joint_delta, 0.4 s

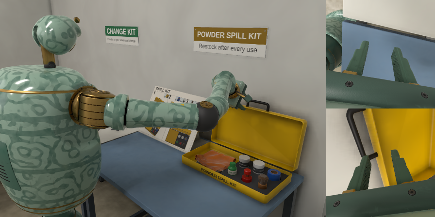R joints 83 52 -67 76 -148 64 109, 705 -417 294, 80 -12 -59, -59 8 -80, 35. L joints 65 63 -73 124 109 -110 -4, 373 276 112, 0 1 -100, 99 -14 -1, 40. Torso joints 377. Base. Camera -407 -864 653, 73 60 -31, 63 -78 -2

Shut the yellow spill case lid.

R533385530233591406351500 B500500500
